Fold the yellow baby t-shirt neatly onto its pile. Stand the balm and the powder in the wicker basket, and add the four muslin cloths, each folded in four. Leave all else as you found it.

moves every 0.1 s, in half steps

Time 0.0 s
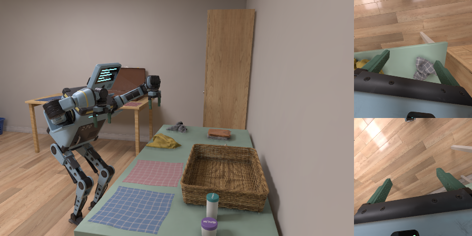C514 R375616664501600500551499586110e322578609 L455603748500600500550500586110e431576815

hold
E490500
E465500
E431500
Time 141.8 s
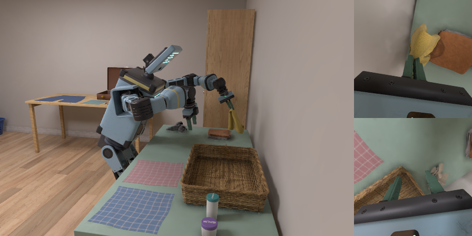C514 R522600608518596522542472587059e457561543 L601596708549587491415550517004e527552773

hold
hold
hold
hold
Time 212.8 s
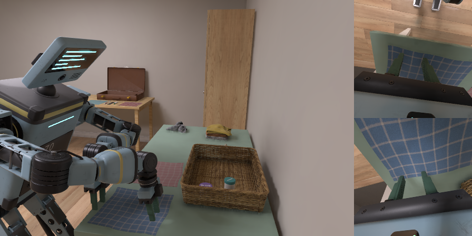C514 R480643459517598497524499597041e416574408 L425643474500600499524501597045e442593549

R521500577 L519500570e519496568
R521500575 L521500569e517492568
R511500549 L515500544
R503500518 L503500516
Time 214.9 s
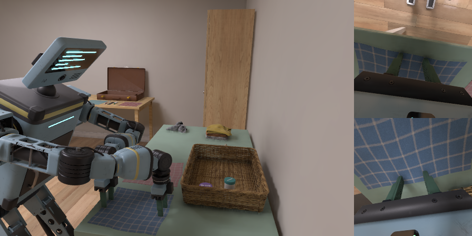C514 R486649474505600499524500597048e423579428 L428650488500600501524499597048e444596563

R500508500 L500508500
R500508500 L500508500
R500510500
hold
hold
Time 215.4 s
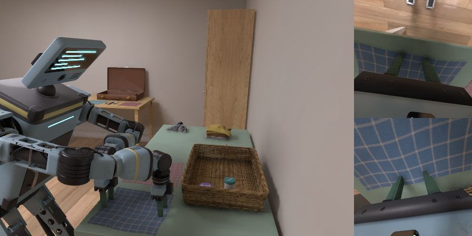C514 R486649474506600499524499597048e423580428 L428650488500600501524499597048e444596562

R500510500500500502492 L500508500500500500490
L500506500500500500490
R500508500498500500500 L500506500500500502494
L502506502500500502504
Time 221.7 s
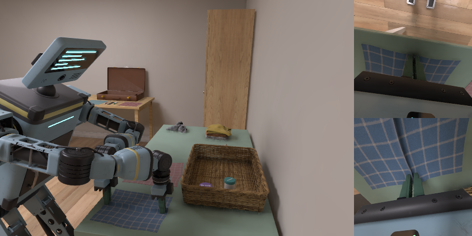C514 R486650474505600499524500597006e423580429 L428650488500600501524499597004e443596563

hold
hold
hold
R500508498
hold
hold
R500510498 L500506502
hold
hold
R500508498 L502508502
hold
hold
R502510498
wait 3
R500508498 L500506502
hold
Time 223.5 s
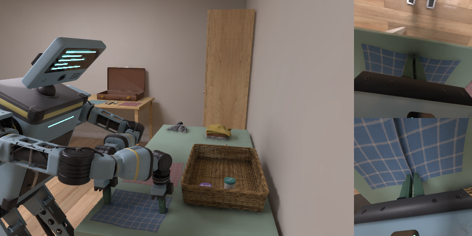C514 R486649474505600499524500597006e423580429 L428650488500600501524499597004e443596563

L502504502
R502506498
R502502498 L502500502
R500496498500500498500 L500494500500500500495
R500486500499500496495 L500484500
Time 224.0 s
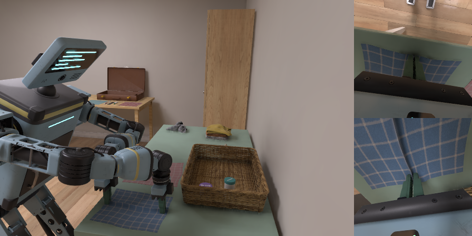C514 R486649474506600499524500597005e423579428 L429650488500600501524499597002e444596563

R500474500499500496500 L500474500
R500466500499500496500 L500466500
R500456502 L500456502
R502448502 L501446504
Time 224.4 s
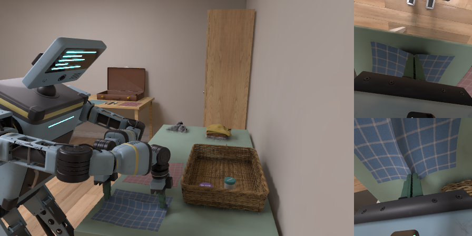C514 R486642474509600498524500597002e423575426 L429642488500600501524499597002e445593562

R501438506 L501440506
R502434508 L502434508
R502434510 L502436510e513452506
R502442512 L502442512e514436510
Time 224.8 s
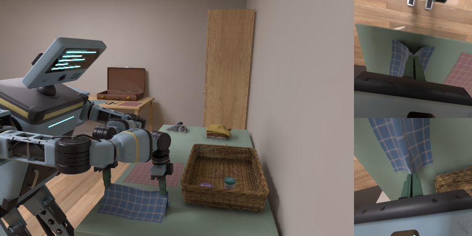C514 R487628475509600498524500597002e423568426 L429628490500600500524500597002e447585563

R503450516 L503450516e511446514
R504458522 L504458520500500502500e508468519
R507464527 L505466527e507478525
R508466531 L508466531e506468531
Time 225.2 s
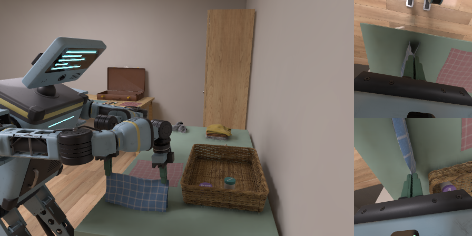C514 R488619480508600498524500597002e424564430 L430619494500600500524500597002e449576567

R508474533 L509474535e505460538
R507484535 L507484535e503470538
R507494535 L506494533
R509496535 L506498533
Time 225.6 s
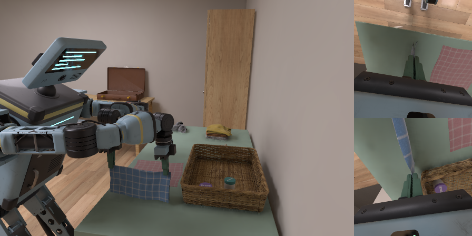C514 R489615487508600498524500597002e426562438 L431615501500600500524500597002e450571575

R508502533 L506502533
R506504533 L506504533
R506508533 L507506535
R506508533 L506508533
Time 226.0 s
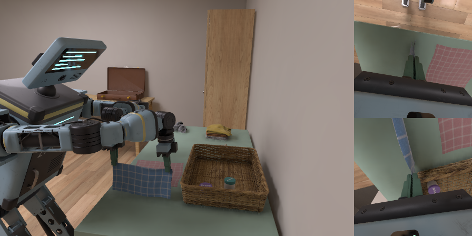C514 R490615494508600498524500597002e426562446 L433615509500600500524500597002e449571583

R504506522 L504506520
L501504506
hold
hold
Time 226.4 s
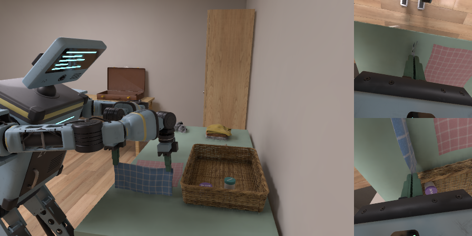C514 R491616497508600498524500597002e426563449 L433616511500600500524500597002e449572585

hold
hold
hold
hold
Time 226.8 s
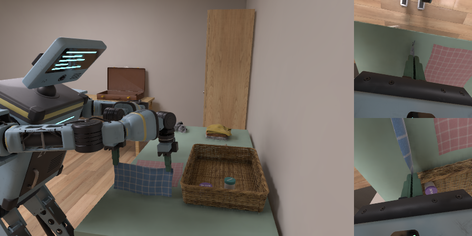C514 R491616497508600498524500597002e426563449 L433616511500600500524500597002e449572585

hold
hold
hold
hold
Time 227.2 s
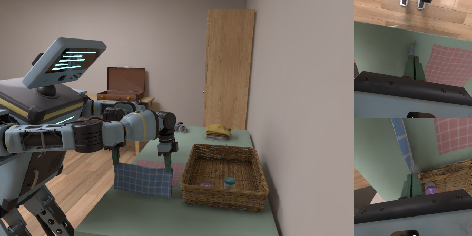C514 R491616497508600498524500597002e426563449 L433616511500600500524500597002e449572585

hold
hold
hold
hold
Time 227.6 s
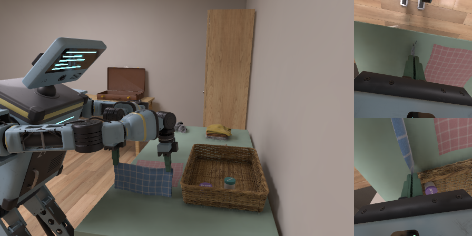C514 R491616497508600498524500597002e426563449 L433616511500600500524500597002e449572585

hold
hold
hold
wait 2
R498510490504502499500 L498510490502500500500
